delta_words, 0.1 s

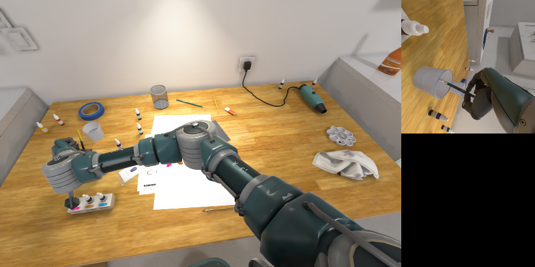R -405 503 349, 8 59 80, -99 1 10, 0, tips 18 36 107, 19 53 108, 6 44 68, -10 41 60, -22 40 54. Base. Head -17 50. Camera 615, 0 77 64, 100 0 0

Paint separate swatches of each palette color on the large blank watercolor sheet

R right 17 up 1 away 2 open 1t500503499i500497498m500500499r500500500l500500500 B500500500
